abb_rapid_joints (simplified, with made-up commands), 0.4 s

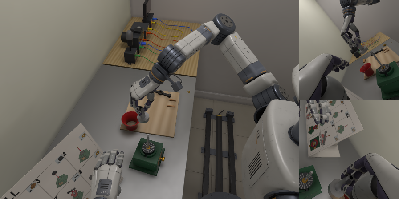R joints 123 43 -102 110 93 -62 39, 527 -93 239, 2 0 -100, 86 52 1, 3, tips 17 37 123, 28 60 127, 5 50 123, -10 43 56, -22 42 51. L joints 58 52 -38 98 123 -64 -47, 539 149 203, 10 -57 -82, -15 81 -57, 96, tips 15 12 123, 21 -106 124, 4 -106 125, -13 -107 122, -28 -104 102. Torso joints 627. Base. Camera 375 408 835, 17 -67 -72, -97 -24 0
T_ROB_R: MoveAbsJ [123.4,42.8,-101.5,109.9,93.2,-62.5,39.1], v10, fine, tool0;
T_ROB_R: g_MoveTo 2.6;
T_ROB_R: Set_thumb [17.4,37.5,122.9];
T_ROB_R: Set_index [28.0,60.1,127.2];
T_ROB_R: Set_middle [4.9,50.2,123.3];
T_ROB_R: Set_ring [-10.2,42.6,55.7];
T_ROB_R: Set_little [-22.1,42.1,50.6];
T_ROB_L: MoveAbsJ [57.8,51.7,-37.6,97.5,123.1,-64.2,-46.7], v10, fine, tool0;
T_ROB_L: g_MoveTo 96.0;
T_ROB_L: Set_thumb [15.1,12.0,123.1];
T_ROB_L: Set_index [21.1,-105.7,124.2];
T_ROB_L: Set_middle [4.0,-106.2,125.3];
T_ROB_L: Set_ring [-12.5,-106.9,121.5];
T_ROB_L: Set_little [-28.1,-104.4,102.2];
Set_torso [626.9];
Set_base [0.0,0.0,0.0];

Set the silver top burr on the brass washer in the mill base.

T_ROB_R: MoveAbsJ [127.9,33.0,-101.5,113.2,90.2,-66.1,60.1], v200, fine, tool0;
T_ROB_R: g_MoveTo 0.0;
T_ROB_R: Set_thumb [20.4,64.5,109.9];
T_ROB_R: Set_index [18.8,32.9,113.8];
T_ROB_R: Set_middle [5.4,43.7,119.3];
T_ROB_R: Set_ring [-10.2,42.6,55.8];
T_ROB_R: Set_little [-21.5,41.7,51.0];
T_ROB_L: MoveAbsJ [57.7,51.7,-37.7,97.6,123.0,-64.1,-46.7], v10, fine, tool0;
